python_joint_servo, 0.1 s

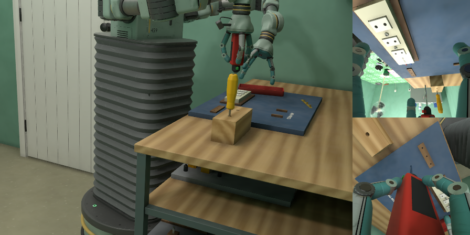R joints 92 16 -75 84 -139 132 63, 533 -50 1011, 0 0 -100, -73 68 0, 39, tips 0 -25 145, 26 14 146, -25 14 146. L joints 111 54 -125 113 -78 53 62, 454 188 925, 3 -50 -87, 84 49 -25, 142, tips 0 82 147, 71 -41 147, -71 -41 146. Torso joints 335. Base. Camera 1322 -1196 1180, -65 71 -27, 72 69 6
right.servo_j([1.601, 0.281, -1.315, 1.470, -2.423, 2.310, 1.098])
right.gripper.move(0.039)
right.move_thumb(0.000, -0.025, 0.145)
right.move_index(0.026, 0.014, 0.146)
right.move_middle(-0.025, 0.014, 0.146)
left.servo_j([1.939, 0.947, -2.173, 1.975, -1.358, 0.929, 1.082])
left.gripper.move(0.142)
left.move_thumb(0.000, 0.082, 0.147)
left.move_index(0.071, -0.041, 0.147)
left.move_middle(-0.071, -0.041, 0.146)
torso.move(0.335)
base.move(0.000, 0.000, 0.000)

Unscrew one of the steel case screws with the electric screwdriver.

right.servo_j([1.575, 0.223, -1.293, 1.551, -2.435, 2.329, 1.570])
right.gripper.move(0.025)
right.move_thumb(0.000, 0.002, 0.131)
right.move_index(-0.013, -0.004, 0.121)
right.move_middle(0.013, -0.004, 0.121)
left.servo_j([1.944, 0.948, -2.172, 1.976, -1.357, 0.935, 1.081])
torso.move(0.333)
